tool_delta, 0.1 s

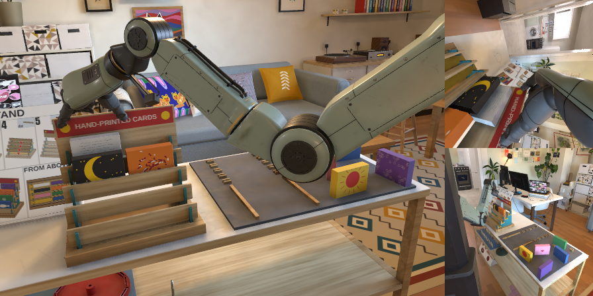R -304 204 760, -26 70 66, -93 0 -36, 82, tips 20 -13 147, 20 123 149, 8 53 89, -13 49 79. Base. Camera 469, -1 35 94, 100 4 0

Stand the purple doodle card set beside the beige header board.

R496499495500500500501t499500500i500501500m500500500r500500499 B500500500
